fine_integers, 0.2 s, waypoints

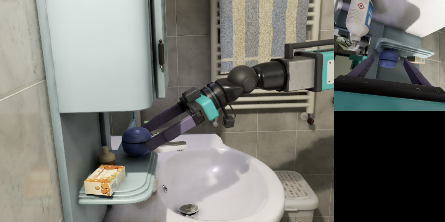R 428 724 1064, 45 77 -44, -86 50 0, 100. Camera -202 1232 1336, 72 -65 -25, -68 -73 -4
42767,72440,106362,-10413,18145,6485,9964

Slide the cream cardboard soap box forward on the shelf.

39722,71311,107954,-9848,18375,6128,10160
